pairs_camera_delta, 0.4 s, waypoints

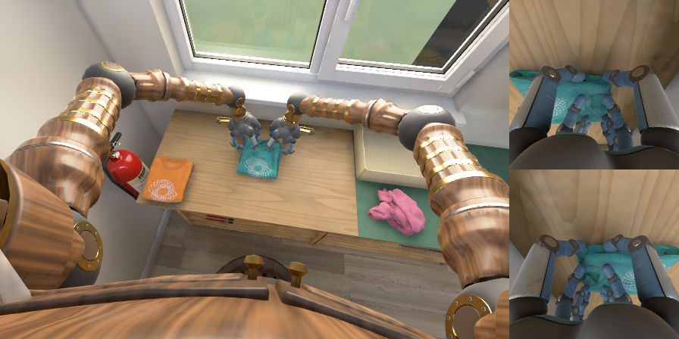R 115 -117 1086, -16 44 89, -80 47 -37, 55, tips 0 -37 179, 38 0 179, 0 38 179, -37 0 179. L -32 -135 1094, 15 48 86, -57 -67 48, 56, tips 0 38 179, 37 0 179, 0 -38 179, -38 0 179. Base. Camera 1780, 0 -47 -88

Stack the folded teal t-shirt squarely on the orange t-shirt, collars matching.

R: position x=-1 y=+6 z=+10 rotation rx=+0.1 ry=+0.0 rz=+0.0 grip=+1 thumb thumb_x=+0 thumb_y=+0 thumb_z=+0 index index_x=+0 index_y=+0 index_z=+0 middle middle_x=+0 middle_y=+0 middle_z=+0 ring ring_x=+0 ring_y=+0 ring_z=+0 | L: position x=+0 y=+4 z=+10 rotation rx=+0.1 ry=+0.0 rz=+0.0 thumb thumb_x=+0 thumb_y=+0 thumb_z=+0 index index_x=+0 index_y=+0 index_z=+0 middle middle_x=+0 middle_y=+0 middle_z=+0 ring ring_x=-1 ring_y=+0 ring_z=+0
